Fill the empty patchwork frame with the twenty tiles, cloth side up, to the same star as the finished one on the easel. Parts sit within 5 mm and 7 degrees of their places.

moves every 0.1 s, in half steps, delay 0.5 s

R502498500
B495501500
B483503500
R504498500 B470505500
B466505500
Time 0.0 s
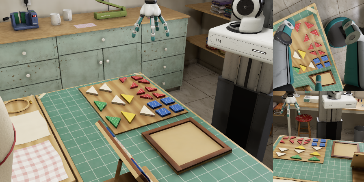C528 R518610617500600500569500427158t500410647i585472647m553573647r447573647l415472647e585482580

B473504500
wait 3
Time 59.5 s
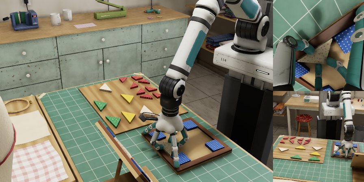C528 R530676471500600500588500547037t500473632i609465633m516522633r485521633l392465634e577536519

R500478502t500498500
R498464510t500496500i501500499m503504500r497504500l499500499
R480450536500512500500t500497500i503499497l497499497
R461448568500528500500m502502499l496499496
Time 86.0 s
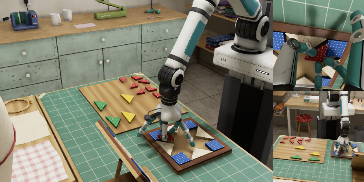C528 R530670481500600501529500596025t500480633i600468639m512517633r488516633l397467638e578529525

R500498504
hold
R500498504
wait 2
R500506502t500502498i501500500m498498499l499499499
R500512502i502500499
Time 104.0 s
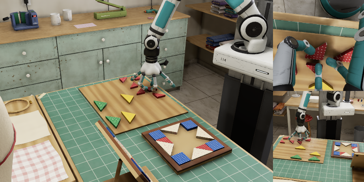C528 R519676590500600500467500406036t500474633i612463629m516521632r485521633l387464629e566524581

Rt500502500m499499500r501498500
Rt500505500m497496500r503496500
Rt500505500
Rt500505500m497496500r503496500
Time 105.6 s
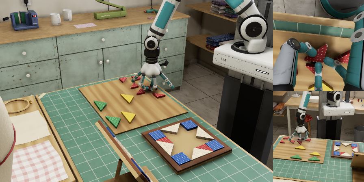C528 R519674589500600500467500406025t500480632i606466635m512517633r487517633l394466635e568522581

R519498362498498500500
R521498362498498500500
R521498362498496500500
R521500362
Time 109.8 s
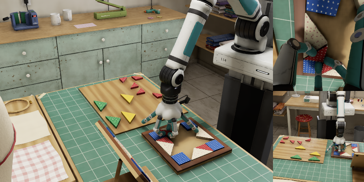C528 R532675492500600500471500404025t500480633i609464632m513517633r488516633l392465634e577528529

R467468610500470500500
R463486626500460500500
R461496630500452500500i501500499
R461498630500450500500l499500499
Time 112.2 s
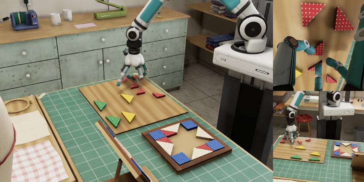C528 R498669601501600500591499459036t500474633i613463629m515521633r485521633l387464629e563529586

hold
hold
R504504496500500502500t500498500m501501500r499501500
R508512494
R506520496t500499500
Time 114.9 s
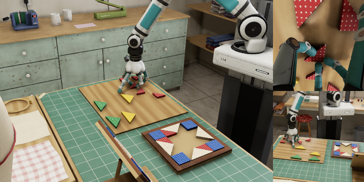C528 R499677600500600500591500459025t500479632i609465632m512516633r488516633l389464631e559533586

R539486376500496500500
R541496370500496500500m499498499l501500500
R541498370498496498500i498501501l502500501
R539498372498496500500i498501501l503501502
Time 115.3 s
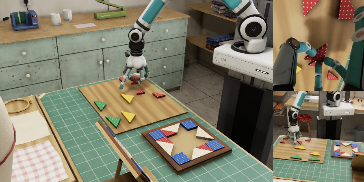C528 R501667593500600500592500460025t500479632i605466635m512517633r488516633l395466636e564527583

R539500372498496500500
R541498372498496500500
R541498372498496500500
R539498372498496500500
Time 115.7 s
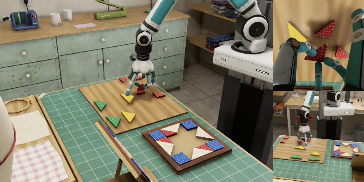C528 R510664563500600501593500462025t500479632i601467638m512517633r488516633l397467637e571519567

R537498372
R537498372498496498500
R539498372
R539498372498496500500
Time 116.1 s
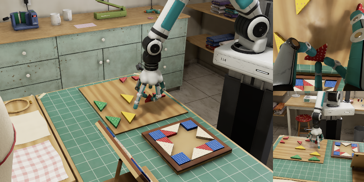C528 R519664535500600501594501465025t500479632i600468639m513517633r488516633l400468639e575518553

R539500372498496500500
R537500372498496500500
R537506378498496500500
R535518386498496500500
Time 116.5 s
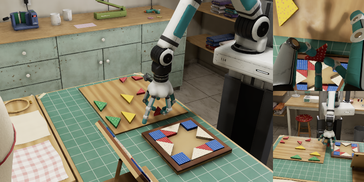C528 R527664507500600501595500467025t500479632i600468639m513517633r488516633l400468639e579520540

R527526412i500500501m500497498r501500500
R516526444498498500500
R506518474
hold
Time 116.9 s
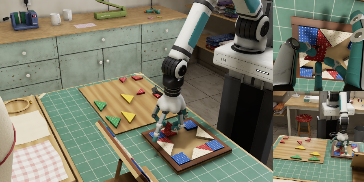C528 R535665479500600501595501470025t500479632i600468639m513517633r488516633l400468639e583525526

Rt500502499i501500499m498499499r501499499
R500498504
Rl499500500
Rl499500499
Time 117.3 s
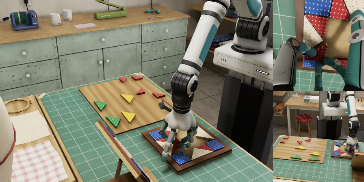C528 R539670465500600501596501472025t500479632i600467639m514515632r489516633l400468639e583531518

Rm498499499
R498498506
hold
hold
hold
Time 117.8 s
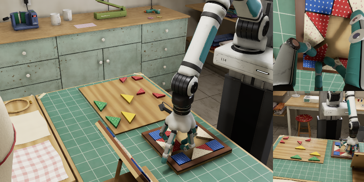C528 R539670465500600500596500472025t500479632i601467639m513515632r488516633l399468639e583532518

R500504502
R498510502500498498500i501499499m498500499l499499500
R498514504t500501499i502499499r501499499l498499499
R498512502500500500500i503499498m498500500l497499498
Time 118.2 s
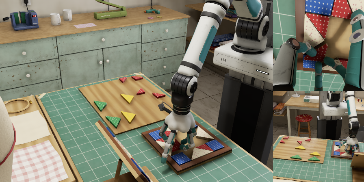C528 R539670466500600500596500472025t500479632i601467639m513516632r488516633l399468638e583532518

R500508500t500501500i503499498l497499498
R500506498i503499498r500499500l497499497
R498506498i503499497r501499499l497499498
R496506498l497499498
Ri506498494r501499500l493498494
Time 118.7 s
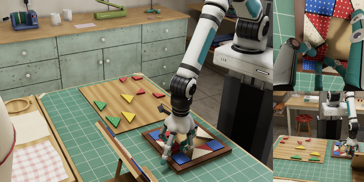C528 R538673466501600500596500472025t500479632i603467637m513516632r488516633l398467638e582534517

Rt500504500m497497500r503496500
hold
Rt500504500m497496500r503496500
Rt500504500m498496500r503496500
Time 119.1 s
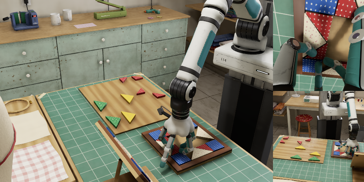C528 R538675465500600500596500472023t500480632i606466635m512516632r489515632l393465635e581535516

Rt500504500m498496500r503496500
Rt500504500m497496500r503496500
Rt500504500m497496500r503496500
Rt500504501m497496500r504495501
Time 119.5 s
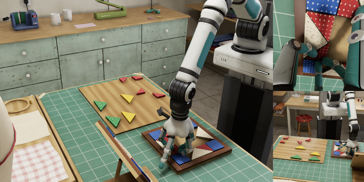C528 R538675464500600500596500472017t500483632i608465634m510514632r491513633l391465632e581535516

Ri504499496m498498500r503497501
Rt500495500m501504499r497505498
R500496504t500491500m503508499r494511501
Rt500488500m505510500r492512501
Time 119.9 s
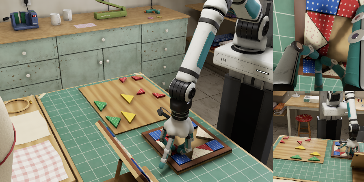C528 R538675464500600500596500472006t500488632i609465633m507509633r494508633l391465632e581535516

R500494502t500489500i506498494m507510500r493511499
R500486502t500491500m506508500r495507498
R500474502i504499496
R498458512t500498500i504499496
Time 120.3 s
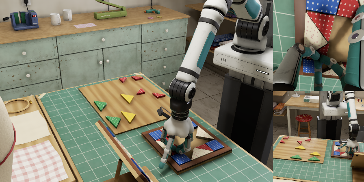C528 R538675465500600500596500472006t500488633i609465633m508509633r493508633l391465632e581535516

R494444526
R490452534
R490476536
R492494526
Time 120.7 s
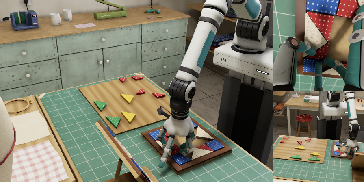C528 R538673465500600500596500472033t500475633i610464632m514520633r486519633l391465632e582533517

Ri504498496
hold
Ri503499497
Ri501500499
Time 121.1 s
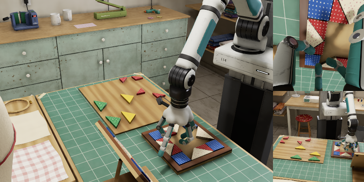C528 R536664470500600500596500472036t500474633i610465632m516521633r485521633l391465632e583527523

Rt500504502i496502504m499499502r500500502l501500501
Rt500515505i481507514m500500511r498504512l517507512
Rt500532505i447520526m501502519r502500518l550521524
Rt500543497i431526523m498499518r503500518l566528522
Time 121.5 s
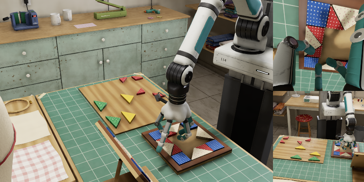C528 R536664472500600500596500472036t500474633i613463629m516521633r485521633l391465632e583527523

Rt500536491i437524512r504498510l564526511
Rt500520492r504497503l541516502
Rt500504498m497496500r504496500l514505499
Rt500499501i491503498m498498499r502498499l502500499
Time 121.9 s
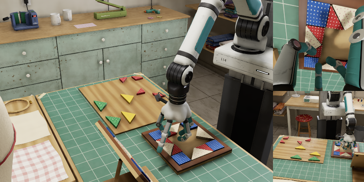C528 R536664472500600500596500472030t500489639i593471644m517523645r483524645l408472645e583527523

Rt500497502i489502490m496493491r502496492l508500492
Rt500487509i490500474m499497474r500496475l508498474
Rt500483511i499496458m502502460r498499460l506496457
Rt500484510i506495463m505508467r494506464l494494461
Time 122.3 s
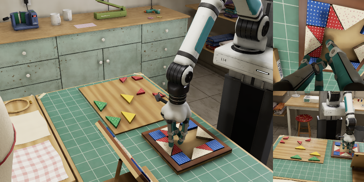C528 R536664472500600500596500472033t500523633i533494657m514521655r487522655l469497657e583527523

Rt500488508i508496481m503508478r497507477
Rt500492504
Rt500495503i503499497m502503496r498503497l497499497
hold
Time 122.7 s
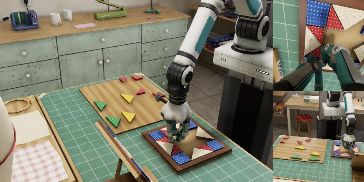C528 R536664472500600500596500472020t500517636i517496631m513513632r488514632l483497632e583527523

R502498504t500498501
R504498504
R508498502500508500500
R512498500500520500500
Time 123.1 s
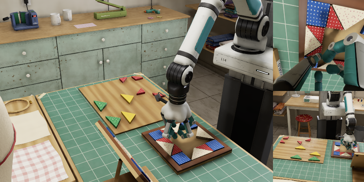C528 R536664472500600500596500472020t500501646i525492610m516521609r484522609l475492609e583527523

R514498502500542500500
R516498502500566500500
R516498502500582500500
R516500500498590500500
R516502500498592500500
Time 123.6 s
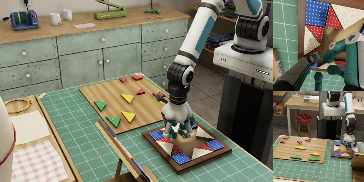C528 R537664472500600500595500470021t500500646i526492608m516522609r484522608l475492608e584527523

R514506502500592500500
R512508502500590500500
R510510502500588500500
R506508502500572500500
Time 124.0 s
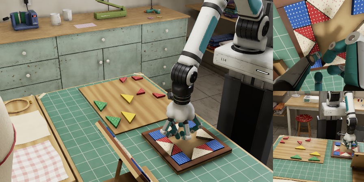C528 R540664471500600500568500427021t500500646i526492608m516522609r484522608l475492608e585525523

R504504502500550500500
R502500502500528500500
hold
hold
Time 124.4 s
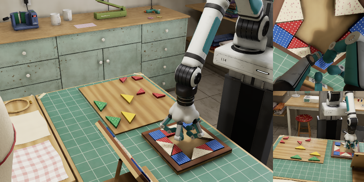C528 R543666471500600500507500400021t500500646i526492608m516522609r484522608l475492608e586526522

R500500502
R498504498
R498510494
R500514496498498500500
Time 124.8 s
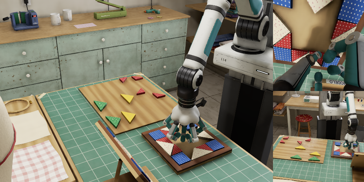C528 R544667471500600500475500403021t500500646i526492608m516522609r484522608l475492608e586526522

R500518500
R500522502
R500522502
R500518502
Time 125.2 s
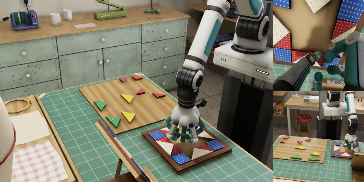C528 R544667471500600500475500403021t500500646i526492608m516522609r484522608l475492608e586527521

R498510502
R494502500
R492500498
R492498498
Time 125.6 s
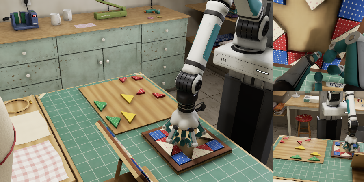C528 R543671470500600500476500403021t500500646i526492608m516522609r484522608l475492608e584529519

R496498500
R498498500
R500498502
R502496504
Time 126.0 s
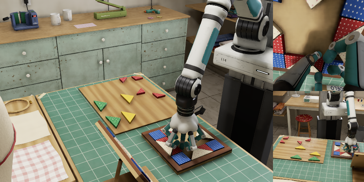C528 R543674469500600500476500403021t500500646i526492608m516522609r484522608l475492608e583531518

R504492506
R504482506
R504472504
R502464502
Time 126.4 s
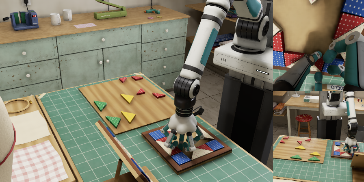C528 R542674469500600500476500403021t500500647i526492608m516522609r484522608l475492608e583532518

R500462502
R500474504
hold
R500498502
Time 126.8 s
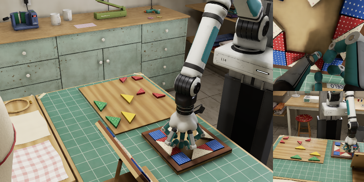C528 R543672469500600500476500403021t500500647i526492608m516522609r484522608l475492608e584530519

hold
hold
hold
Rt500495502i501500505m500500504r500500504l498499505
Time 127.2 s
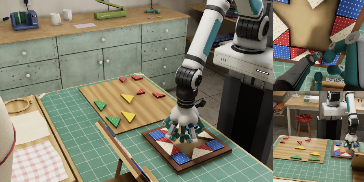C528 R543666469500600500476500403021t500500647i526492608m516522609r484522608l475492608e586527521

Rt500473509i516495524m505507521r495507521l484494524
Rt500441509i549484535m520527537r481527537l450484535
Rt500430501i572476522m529540532r471540533l428477522
Rt500443493i567478499m531542516r470542516l435479500
Rt500468492i539487487l462487488
Rt500482494i515495490m509513498r491513498l484494490
